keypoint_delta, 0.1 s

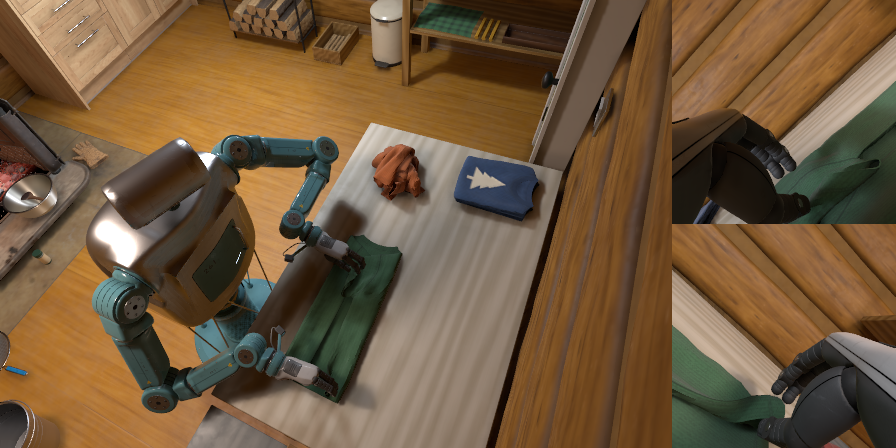R -156 1181 278, 52 82 -26, 74 -58 -35, 27, tips 15 25 124, 21 68 126, 5 68 125. L -83 1168 610, 47 85 -22, -77 52 37, 28, tips 15 -25 124, 21 -67 126, 4 -70 125. Base. Camera 1223, -9 83 55, 99 11 0

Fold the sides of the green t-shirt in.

R500496500483511509508495497t500492500i499509499m499507500 L501497499484510508508496496t500507500i500491499m500495500 B500500500
